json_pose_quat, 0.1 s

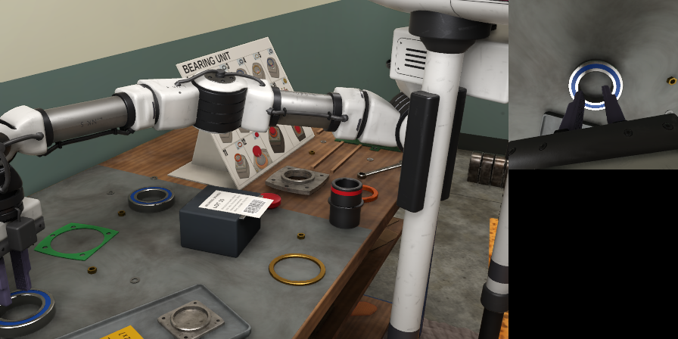R 423 667 901, 0 0 -100, 50 -86 0, 29. Base. Camera -319 827 1360, 72 -58 -38, -63 -78 0
{"arm": {"position": [0.423, 0.667, 0.901], "rotation": [0.001, -0.965, -0.261, 0.001], "gripper": 0.029}, "base": [0.000, 0.000, 0.000]}

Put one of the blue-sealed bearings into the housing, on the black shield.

{"arm": {"position": [0.424, 0.667, 0.898], "rotation": [0.002, -0.965, -0.261, 0.000]}}
